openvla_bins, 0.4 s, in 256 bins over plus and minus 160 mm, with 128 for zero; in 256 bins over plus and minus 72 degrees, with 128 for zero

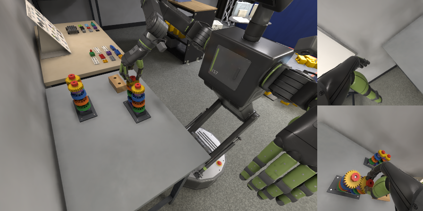R -111 -118 646, -7 70 71, -93 21 -30, 19, tips 15 28 124, 24 58 125, 7 65 125, -10 40 66, -22 39 59. L 203 104 278, -7 70 71, 84 -34 41, 96, tips 15 12 123, 21 -106 124, 4 -106 125, -13 -107 122, -28 -104 102. Base. Camera 565, 7 -70 -71

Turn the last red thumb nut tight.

126 128 128 122 185 187 1 129 136 126 128 123 126 127 123 127 128 128 124 129 128 126 128 129 128 128 128 128 255 128 128 128 128 128 128 128 128 128 128 128 128 128 128 128 128 128 128
